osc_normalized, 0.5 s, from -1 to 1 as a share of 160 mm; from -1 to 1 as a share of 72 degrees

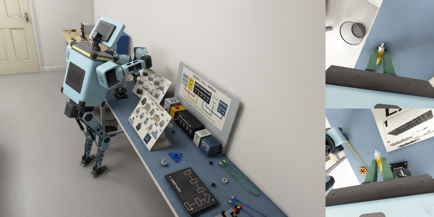R 507 -48 218, 0 0 -100, -28 -96 0, 13. L 623 96 12, 0 2 -100, -6 -100 -2, 14. Base. Camera -1027 -1686 1156, 67 54 -52, 68 -73 12

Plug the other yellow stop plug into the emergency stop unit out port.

[-0.011, -0.030, 0.032, 0.000, 0.001, 0.014, 1.00, -0.030, 0.010, 0.397, 0.000, 0.000, 0.000, 0.99, 0.000, 0.000, 0.000]
